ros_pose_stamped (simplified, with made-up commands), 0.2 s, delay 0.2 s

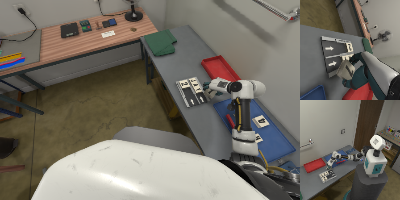R 484 -303 81, 31 -14 -94, 43 90 1, 55, tips 15 12 124, 24 83 126, 6 83 125, -10 43 56, -22 41 51. Base. Head 10 62. Camera 65 0 683, 44 9 -89, 17 -98 -1
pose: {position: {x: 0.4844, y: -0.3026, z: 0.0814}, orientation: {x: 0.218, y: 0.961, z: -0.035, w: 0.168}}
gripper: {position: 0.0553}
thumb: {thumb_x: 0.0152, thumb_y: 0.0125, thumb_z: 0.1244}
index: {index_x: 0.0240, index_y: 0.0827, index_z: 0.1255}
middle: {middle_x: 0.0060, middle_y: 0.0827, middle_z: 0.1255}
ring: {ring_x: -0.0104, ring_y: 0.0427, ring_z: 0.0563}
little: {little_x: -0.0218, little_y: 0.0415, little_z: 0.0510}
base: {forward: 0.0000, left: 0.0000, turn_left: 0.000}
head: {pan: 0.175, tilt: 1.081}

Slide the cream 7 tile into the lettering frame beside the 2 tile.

pose: {position: {x: 0.4847, y: -0.2987, z: 0.0829}, orientation: {x: 0.218, y: 0.961, z: -0.037, w: 0.168}}
gripper: {position: 0.0406}
thumb: {thumb_x: 0.0160, thumb_y: 0.0272, thumb_z: 0.1226}
index: {index_x: 0.0236, index_y: 0.0758, index_z: 0.1253}
middle: {middle_x: 0.0063, middle_y: 0.0753, middle_z: 0.1241}
ring: {ring_x: -0.0101, ring_y: 0.0427, ring_z: 0.0565}
little: {little_x: -0.0213, little_y: 0.0413, little_z: 0.0514}
base: {forward: 0.0255, left: 0.0667, turn_left: -0.115}
